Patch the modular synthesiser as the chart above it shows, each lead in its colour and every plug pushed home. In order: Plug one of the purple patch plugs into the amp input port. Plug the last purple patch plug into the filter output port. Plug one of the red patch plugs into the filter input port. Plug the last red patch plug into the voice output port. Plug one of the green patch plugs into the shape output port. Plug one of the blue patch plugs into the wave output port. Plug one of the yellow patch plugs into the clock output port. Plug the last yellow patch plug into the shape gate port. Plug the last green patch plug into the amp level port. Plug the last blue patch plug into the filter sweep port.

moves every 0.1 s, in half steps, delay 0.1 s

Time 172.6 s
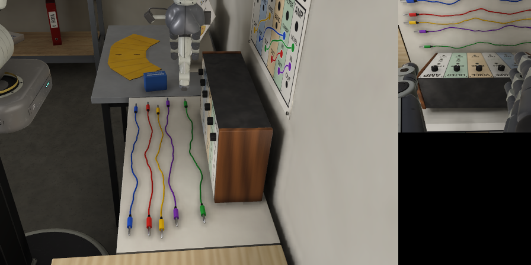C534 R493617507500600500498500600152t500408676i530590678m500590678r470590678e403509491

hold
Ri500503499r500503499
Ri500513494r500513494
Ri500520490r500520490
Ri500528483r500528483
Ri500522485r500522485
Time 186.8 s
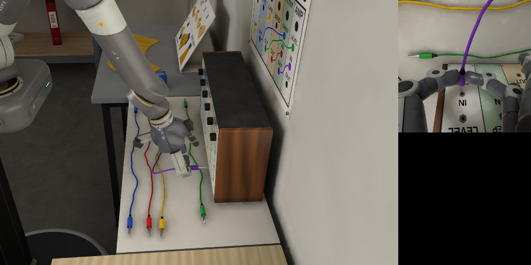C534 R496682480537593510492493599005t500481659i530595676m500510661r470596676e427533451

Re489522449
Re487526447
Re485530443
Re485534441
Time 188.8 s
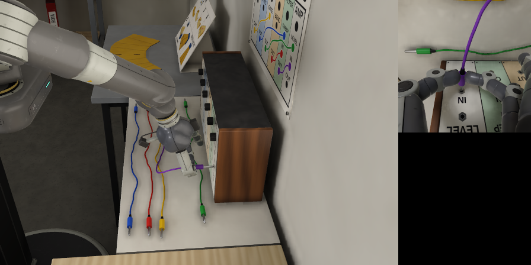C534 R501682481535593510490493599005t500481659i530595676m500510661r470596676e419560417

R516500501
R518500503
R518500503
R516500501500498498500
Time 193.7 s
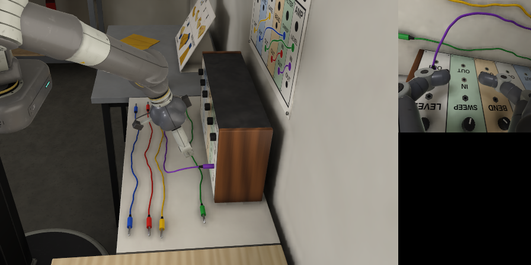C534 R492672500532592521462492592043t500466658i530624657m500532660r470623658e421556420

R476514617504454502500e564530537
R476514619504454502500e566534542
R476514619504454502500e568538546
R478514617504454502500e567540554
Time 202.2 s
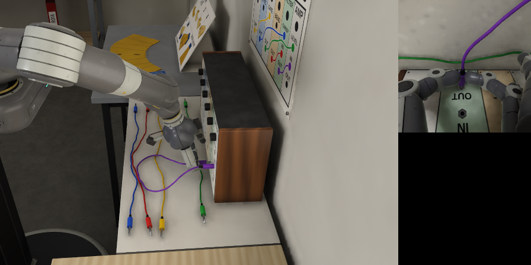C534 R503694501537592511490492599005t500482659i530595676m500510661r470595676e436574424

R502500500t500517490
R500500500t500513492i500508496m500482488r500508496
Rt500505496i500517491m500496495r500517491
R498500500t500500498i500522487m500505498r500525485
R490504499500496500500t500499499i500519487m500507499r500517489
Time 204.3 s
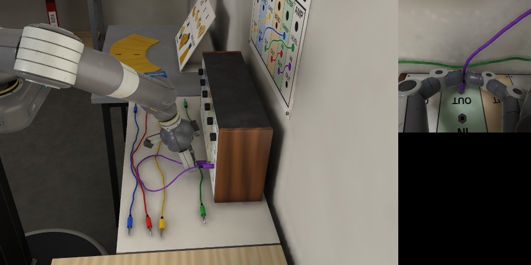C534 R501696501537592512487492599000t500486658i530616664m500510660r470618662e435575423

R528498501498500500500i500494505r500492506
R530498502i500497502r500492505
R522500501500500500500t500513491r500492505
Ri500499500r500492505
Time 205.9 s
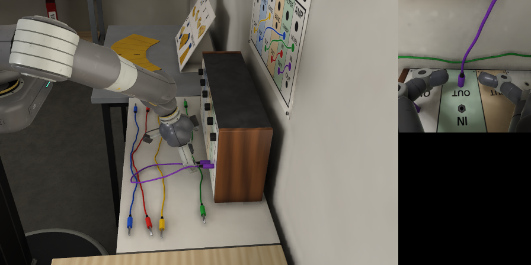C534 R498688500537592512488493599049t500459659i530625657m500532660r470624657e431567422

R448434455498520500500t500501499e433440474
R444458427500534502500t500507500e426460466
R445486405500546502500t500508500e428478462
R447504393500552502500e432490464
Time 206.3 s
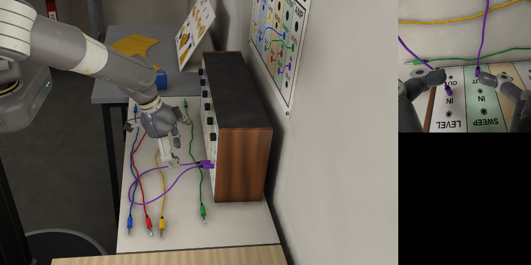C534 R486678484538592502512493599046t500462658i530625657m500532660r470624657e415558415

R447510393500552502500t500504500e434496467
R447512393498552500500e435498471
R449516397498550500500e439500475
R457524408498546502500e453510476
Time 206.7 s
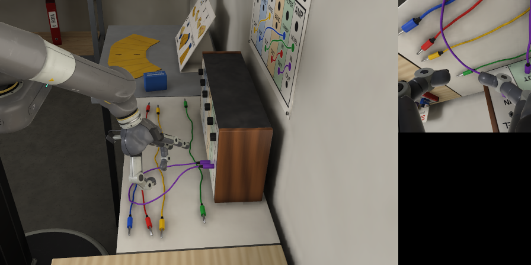C534 R474681460536592488550492586042t500466658i530625657m500532660r470624657e399558407

R468532424498538502500
R486540457498522500500
R503540488
R508524500
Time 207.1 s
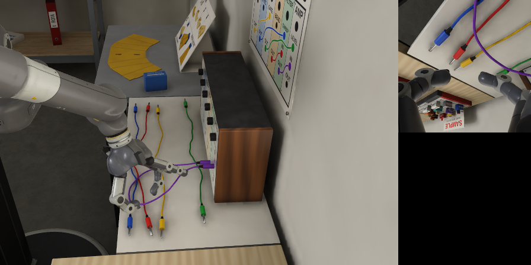C534 R470689450533592481565493576042t500466658i530625657m500532660r470624657e397564404

R504508502
hold
hold
R500514498502488500500t500503500m500497500
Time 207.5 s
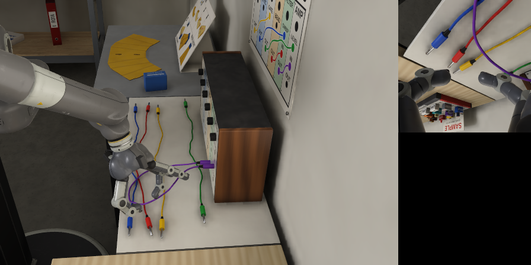C534 R471690450533592481564493576042t500466658i530625657m500532660r470624657e398565404

R500530496504476498500t500503499i500499501m500497499r500499501
R500542494504472498500t500502500i500500499m500498500r500500499
R502546494504474498500t500503499i500499501m500497499r500499501
R502544496502484498500t500499500i500501499m500500501r500501499e491540484
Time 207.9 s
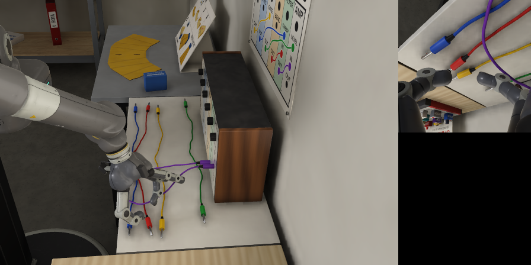C534 R471699449536593490548490587037t500469658i530622659m500529660r470624657e396570401

R500538498t500500501i500504497
R500522500t500499500i500502498
R500506502
hold
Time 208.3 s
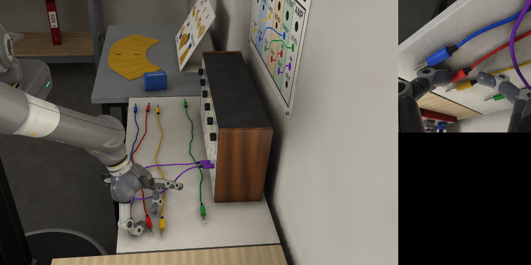C534 R471704449537592491547490588037t500468658i530624657m500529660r470625657e396575399

hold
hold
hold
hold
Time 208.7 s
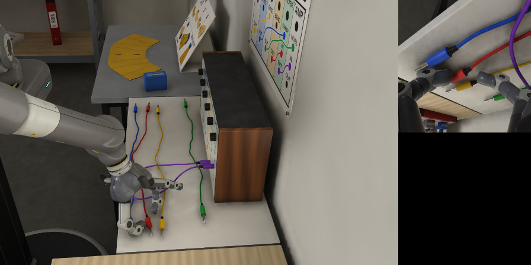C534 R471704449537592491547490588038t500468658i530624657m500529660r470625657e396575399

hold
Rt500506500m500495499
hold
Rm500495499
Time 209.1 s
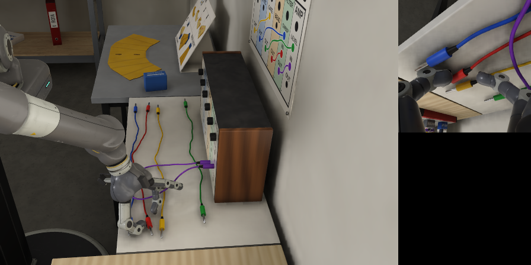C534 R471704449537592491547490588031t500472658i530624657m500526660r470625657e396575399

Rt500503500m500495500
Rt500502500m500496500
Rt500502500m500496500
Rt500503500m500495500
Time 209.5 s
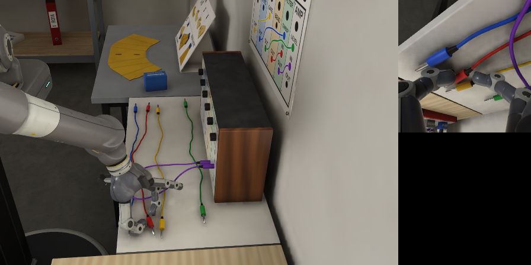C534 R471704449537592491547490588023t500475658i530624657m500521660r470625657e396575399

Rt500504500
Rt500504500m500496501
Rt500504500m500495501
Rt500504500m500495500
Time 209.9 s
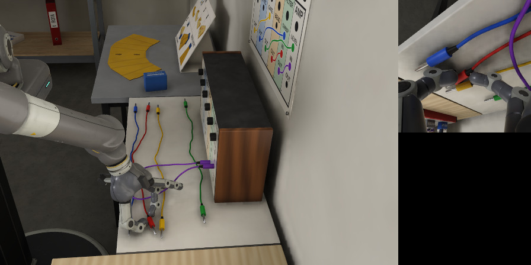C534 R471704449537592491547490588015t500478658i530624657m500517661r470625657e396575399

Rt500504500m500499500
Rt500501499m500497499
Rt500503497i500496503m500493496r500496504
Rt500503497i500493506m500492496r500493506
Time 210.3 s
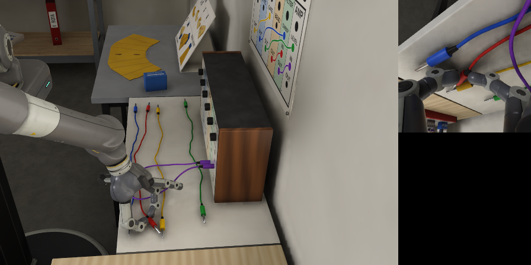C534 R471704449537592491547490588010t500481658i530623658m500514660r470624657e396575399

Rt500504498i500492506m500492496r500493506
Rt500504498i500492506m500493497r500492506
Rt500505498i500492506m500492496r500492506
Rt500506497i500492505m500491496r500492506
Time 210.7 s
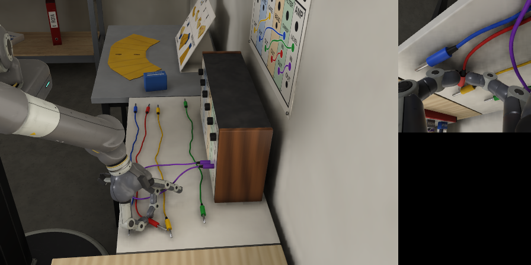C534 R471704449537592491547490588007t500481658i530616664m500511659r470615665e396575399

Rt500507497i500492505m500490495r500492505
Ri500492505m500490495
R500498498t500508496m500489494
R500480498t500509496m500488494r500497502
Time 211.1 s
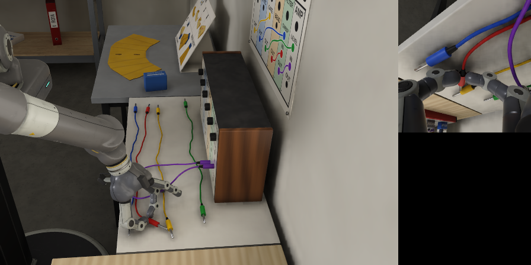C534 R471704449537592492547489588006t500481658i530613666m500511659r470607670e395575399

R500456500t500509495i500494504m500487493r500498501
R502432502500498500500t500510495i500495503m500486493
R504416506500496500500i500494504r500496502e477422525
R512414533500490500500t500511494i500493504m500484491r500494503e492424532
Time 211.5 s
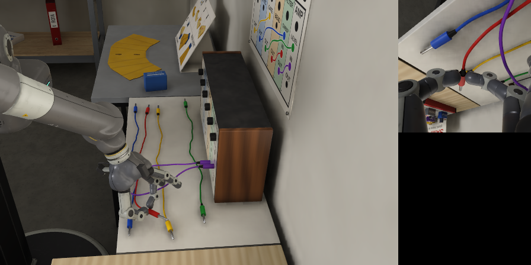C534 R472690449538592492545489588006t500482659i530605671m500511660r470604671e391562403

R525422563498480502500i500492504r500493503e518434539
R533446588498472502500t500512493m500482489
R539468602498466502500t500513493i500498501r500499501
R541480606498464500500t500513492m500481488
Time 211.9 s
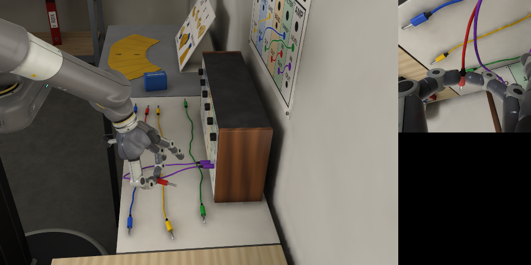C534 R478677467538593498527491596005t500482659i530598674m500510660r470598674e400551412

R542486608500464500500t500514492m500481488e576504534
R540490610500464500500t500515491i500499501m500480488r500499501e576510536
R541494604500466500500t500515490i500498501m500480487r500498501e574510540
R540510584500474500500t500515490e568522536
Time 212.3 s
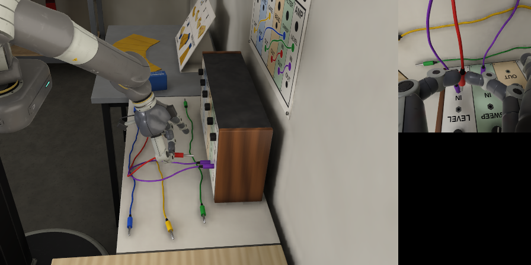C534 R487675492537593507500493600005t500482660i530598675m500510660r470598675e418552421

R537526558500482500500t500516489i500498501m500479486r500498501e561532527
R528536530500490500500m500478486r500498501e543536512
R522534509t500517488i500498501m500478485
R510522501r500498500
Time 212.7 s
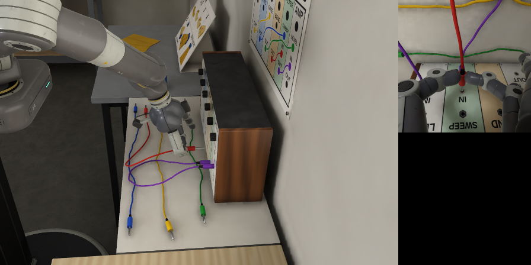C534 R494682500536593509492493599005t500482660i530596676m500510660r470596676e429559425

hold
Rt500516489i500499500m500480487r500499500
Rt500512492i500497501m500485492r500498501
Rt500509494i500497501m500490495r500497501
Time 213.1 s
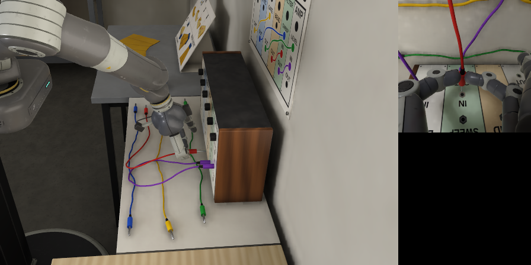C534 R495683500536593510492493599005t500482660i530594676m500510660r470594676e429560425

R510496503i500499501r500499501
R522494505500500502500
R522496503500500504500i500501500m500489494r500501500
R518498501
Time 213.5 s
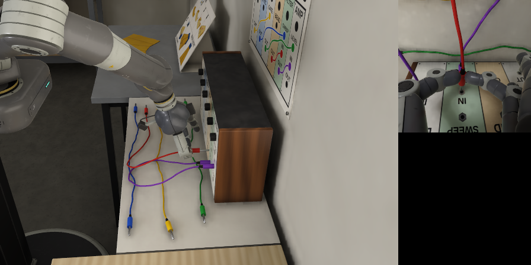C534 R498682501535593510492493599005t500482659i530593677m500510661r470593677e430560426

R514500503
R516500501
R518500501500498500500
R520498501500496498500
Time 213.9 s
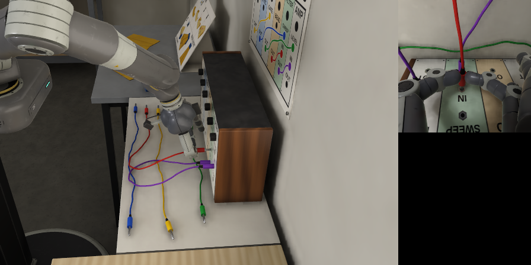C534 R501682501534594510491493599005t500482659i530593677m500510661r470593677e432560427

R518498501500496498500t500510493i500501499m500487492r500501499
Rt500512493m500485491
Rt500512493m500484491
Rt500506498i500503499m500492496r500503499
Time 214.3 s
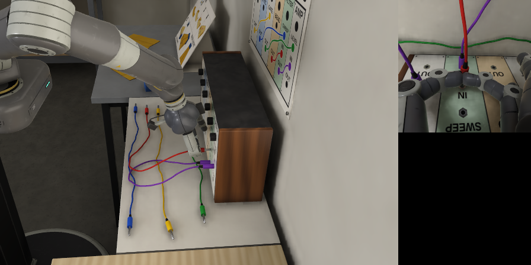C534 R503682501534593510489493599000t500487656i530594676m500504657r470594676e432560428

Rt500504499i500507497m500495498r500507497
Rt500502500i500511495m500498500r500511495
Rt500501500i500510494m500499500r500511494
Rt500499500i500513492m500504501r500513492
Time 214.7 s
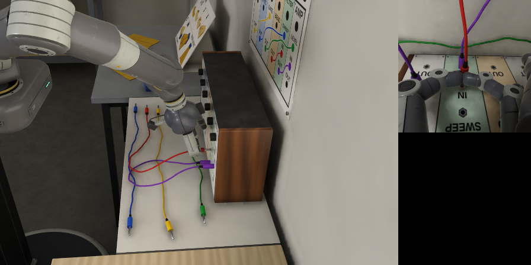C534 R503681501535593510489493599000t500486657i530604672m500505658r470604672e432560428

Rt500495501i500516489m500510502r500516489
Rt500492501i500518487m500513502r500517487
Rm500513502r500512491
Rr500507494
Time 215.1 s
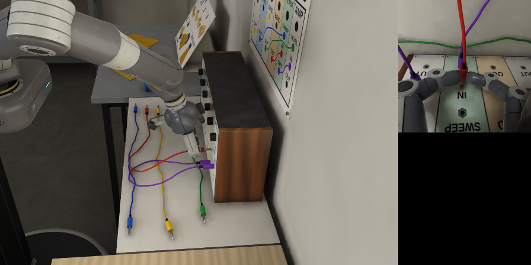C534 R503682501535593510489493599014t500480658i530623659m500517660r470622659e432561428

Rm500503500r500503498
hold
hold
hold
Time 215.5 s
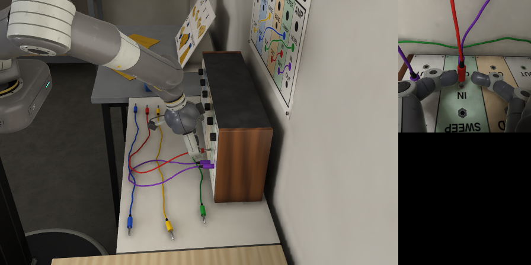C534 R503682501535593510489493599019t500478658i530624657m500520660r470625657e432561428

R496500500
R488498497
R480498497500498498500
R480506497500498496500
R486512495500498496500
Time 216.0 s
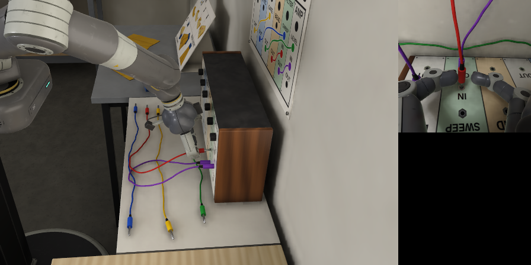C534 R500681501536593511488493599019t500478658i530624657m500520660r470625657e431560427

R492508498
hold
hold
hold
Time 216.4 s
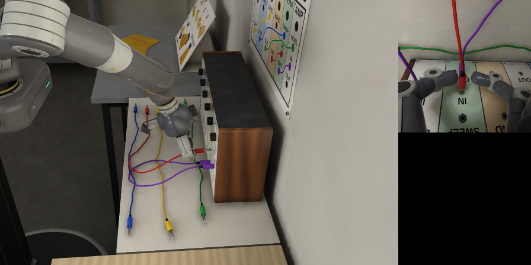C534 R499683500537592511488493599019t500478658i530624657m500520660r470625657e430560426

R508502500501504488500e501516490
R514504503503508480500
R510502503503506486500
hold
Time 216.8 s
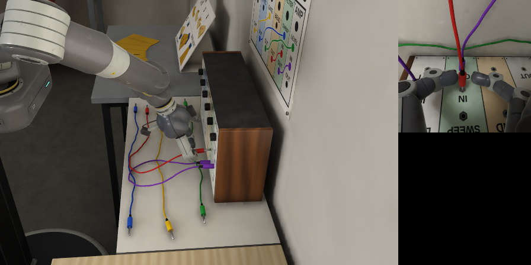C534 R501683500545589511491493599019t500478658i530624657m500520660r470625657e430564424

hold
hold
Rt500505500m500496500
Rt500506500m500495500
Rm500495500
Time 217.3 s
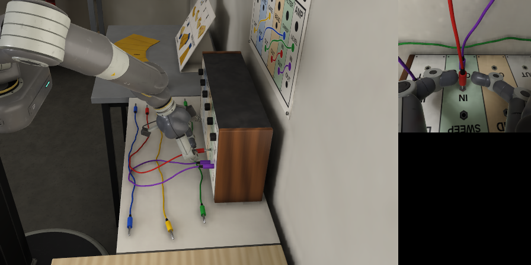C534 R501683501546588511491493599015t500480658i530624657m500519660r470625657e430564423

Rt500504500m500495500
Rt500498500m500495500
Rm500495500
Rm500495500
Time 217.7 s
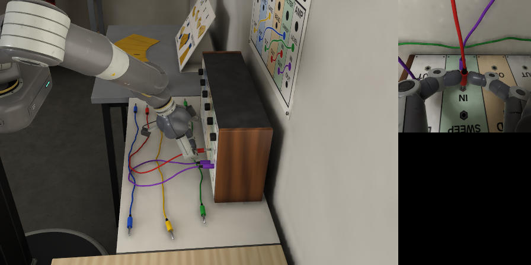C534 R501683500546588511491493599007t500483658i530624657m500513660r470625657e430564423

Rm500495500
Rt500504498i500499501m500496497r500499501
Rt500510495i500495504m500488492r500496503
Rt500515492i500493506m500481486r500492506
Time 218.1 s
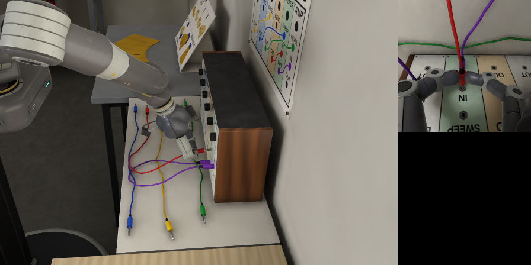C534 R501683501546588511491493599006t500481658i530624657m500510660r470624657e430564424

Rt500515491i500493506m500478484r500492506
Rt500516491i500492506m500477484r500492506
Ri500492506r500492506
Rt500517490i500492506r500492505
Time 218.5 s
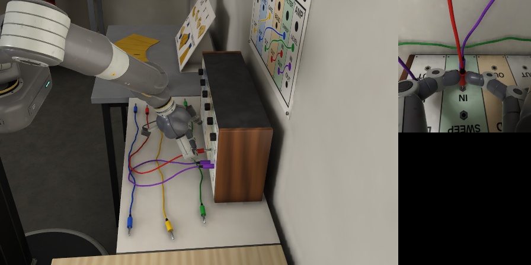C534 R501683501546588511491493599006t500482659i530615665m500511660r470615665e430564424

Ri500492505r500492505
Rt500516490i500493505r500492505
Rr500492505
Ri500496502r500492505
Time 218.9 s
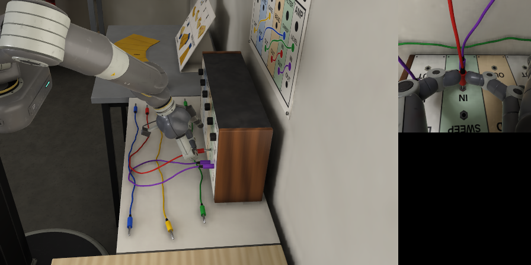C534 R501683500546588511491493599006t500482659i530607671m500511661r470605671e430564424

R504498500500500504500i500501499r500492504
R508496500499498510500
R512494501497496512500i500498501
R514492501497496512500r500498501
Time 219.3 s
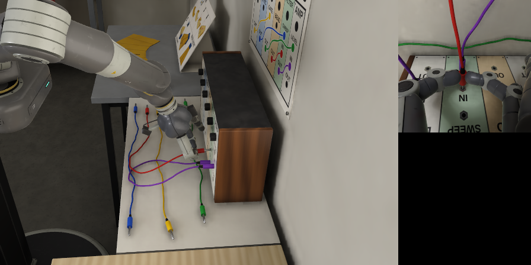C534 R501683500541591511490493599006t500482659i530606671m500511661r470596676e431561426

R514494501
hold
hold
R504500500t500508495m500487493
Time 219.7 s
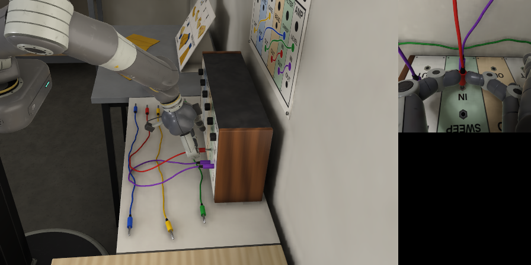C534 R502682501537592510489493599006t500482659i530602674m500511661r470595676e432560427

R502500500t500500499i500501500m500499500
Rt500498500m500501500
R500500500t500497500m500503500
R488504499500498500500t500495501i500500499m500505500
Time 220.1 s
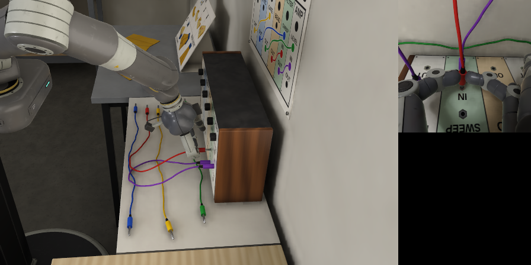C534 R502682501537592510489493599007t500481658i530604673m500511661r470595676e432560427

R476508499500496500500t500494500i500505496m500508500r500509496
R482506497t500498500i500511492r500517491
Ri500514491r500521487
Ri500515489r500518487
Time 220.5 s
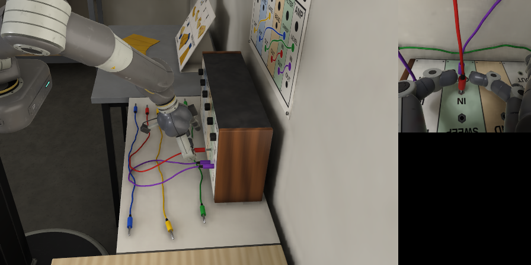C534 R499683500537592511488493599019t500477658i530610669m500519661r470607671e431560426

Ri500511491m500501499
R498500502t500506499i500508493m500495499r500509492
R496502502
R496502502502500502500m500495500
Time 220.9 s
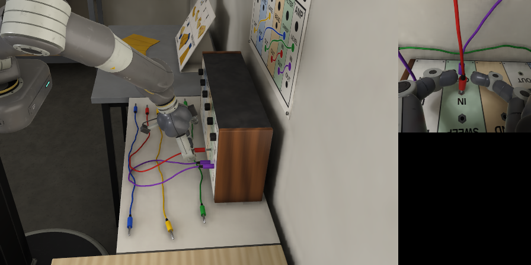C534 R499683501537592511488493599015t500479658i530623658m500518660r470622659e431560426

R496502500t500504500m500495500
Rm500495500
Rt500503500m500495500
Rt500504500m500495500
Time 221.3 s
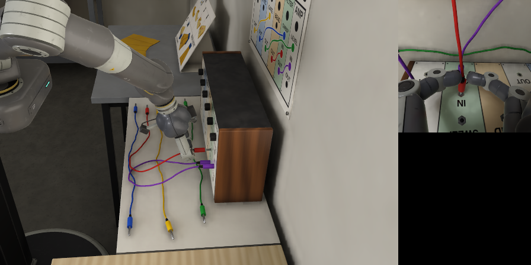C534 R498684501536592512488492599004t500484658i530624657m500512660r470624657e430560426

Rt500504500m500496500
R502500500t500500499m500499499
R510498501t500503498i500498502m500494497r500498502
R518498501i500495504r500497503
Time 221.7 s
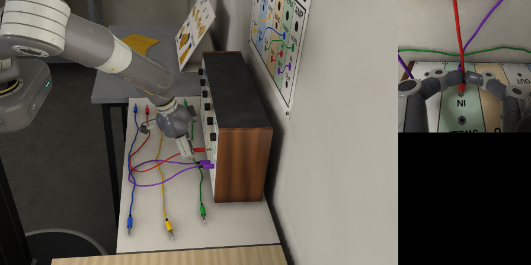C534 R498684501536592512488492599001t500485658i530624657m500510660r470624657e431560426

R524498503t500504498i500494505m500494497r500496503
R528498503i500495504m500493497r500495505
R526500501t500505497i500494504m500492496r500494505
R532498502t500506497i500494504m500491496r500494505
